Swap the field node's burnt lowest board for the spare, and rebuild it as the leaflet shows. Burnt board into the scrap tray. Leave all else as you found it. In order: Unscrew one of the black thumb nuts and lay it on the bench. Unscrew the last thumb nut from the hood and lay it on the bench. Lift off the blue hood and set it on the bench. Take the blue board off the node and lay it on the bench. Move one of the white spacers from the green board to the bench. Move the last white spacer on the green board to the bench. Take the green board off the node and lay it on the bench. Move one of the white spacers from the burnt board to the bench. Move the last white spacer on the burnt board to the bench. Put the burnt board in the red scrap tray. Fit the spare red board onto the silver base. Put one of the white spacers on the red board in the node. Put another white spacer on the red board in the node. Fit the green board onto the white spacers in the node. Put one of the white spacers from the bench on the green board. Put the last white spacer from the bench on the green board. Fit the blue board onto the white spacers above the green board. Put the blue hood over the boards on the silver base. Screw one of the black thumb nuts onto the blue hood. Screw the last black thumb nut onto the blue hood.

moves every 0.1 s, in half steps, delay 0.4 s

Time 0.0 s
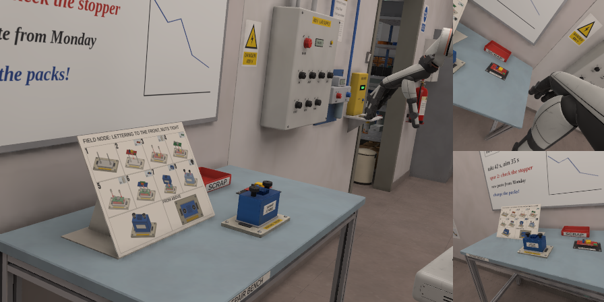C512 R640550663500600500425500566136t521485675i530648677m506649678r482650673l460647646e683497544

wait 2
Ri501500500m501500500r500485502l500497502
Ri503500500m502500500r501441491l502469509
Ri503500500m503500500r502417458l509424494
Rr503431425l510415454
Rr502470436l506447436
Rl501486452
R500500500r501500492l500501482
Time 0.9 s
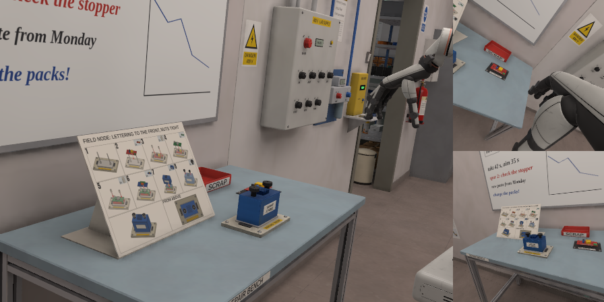C512 R640550663500600500425500566136t521485675i533648677m508649678r483587660l464607655e683497544

Ri501498501r501500497l501502492
R500496500t500506501i501491501m500494500
R501492499t500511502i500486501m500488500
Rt500512501i500489500m500488500
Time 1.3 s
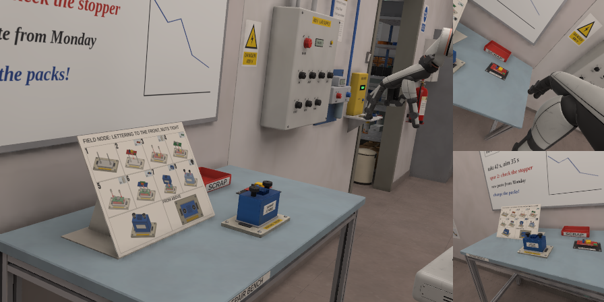C512 R640550663500600500425500566136t521484675i533648677m509649678r486557596l469554590e683497544

R500496500t500512500i500490500m500488500
R500498500t500510500i500489500m500488500
Rt500511500i500489500m500488500
Rt500511500i500490500m500488500
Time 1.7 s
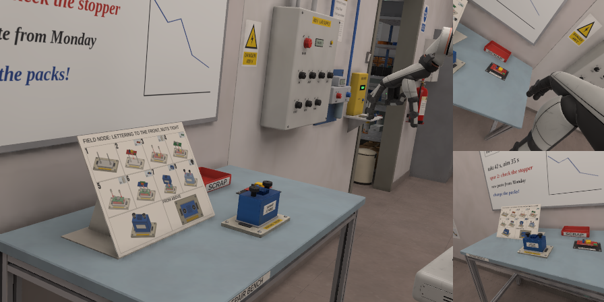C512 R641549663500600500425500566120t521495677i533634678m509638678r486557594l470555585e683497544

Rt500510500i500489500m500488500
Rt500510500i500489500m500488500
Rt500510500i500489500m500488500 B505503504
Rt500510500i500488500m500488500 B515511513
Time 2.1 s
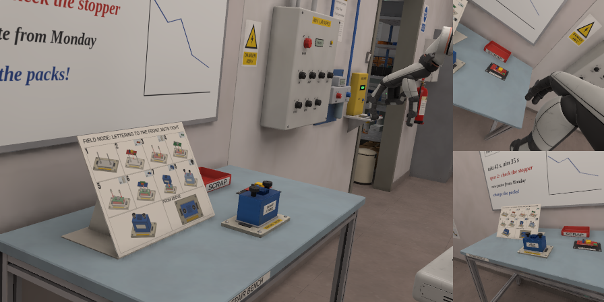C512 R640549663500600500425500566092t522509677i534621678m509623678r486557594l470555585e683496544

Rt500510500i500487500m500488500 B527520523
Rt500510500i500494500m500495500 B537527530
Rt500510500i500495500m500495500 B543532535
Rt500506499i500495499m500496499r500500499l500500499 B543533537
